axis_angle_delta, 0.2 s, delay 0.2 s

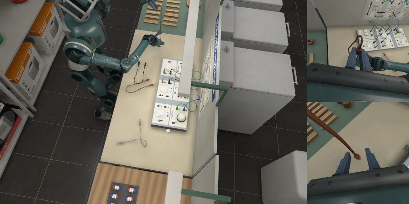R 527 226 104, 42 59 -69, 82 -57 1, 40. L 470 238 419, 68 -24 -69, -32 -95 0, 11. Base. Camera 642 -1106 1572, -5 47 -88, 99 16 3

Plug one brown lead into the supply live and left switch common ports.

right gripper: 0.0
left position: 0.0 0.0 0.0; gripper: 0.0
base: 0.0 0.0 0.0
